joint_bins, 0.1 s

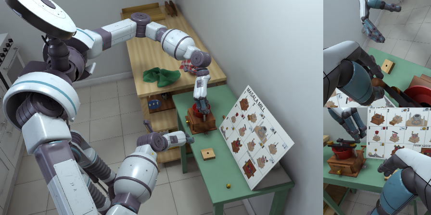R joints 51 53 -73 134 23 -50 87, 453 11 133, -10 56 -82, 98 18 0, 119, tips 21 -14 152, 30 130 154, 6 130 154. L joints 89 60 -91 106 111 -50 -79, 621 190 180, 27 -8 -96, 27 96 0, 15, tips 21 -40 153, 34 -77 155, 9 -75 154. Torso joints 541. Base. Camera 516 -917 1111, -8 77 -63, 99 2 -11

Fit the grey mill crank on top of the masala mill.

128 128 128 128 128 128 128 255 128 128 128 128 128 128 128 128 128 128 128 128 128 128 128 128 5 127 134 130 129 125 129 128 125 129 128 128 128 128
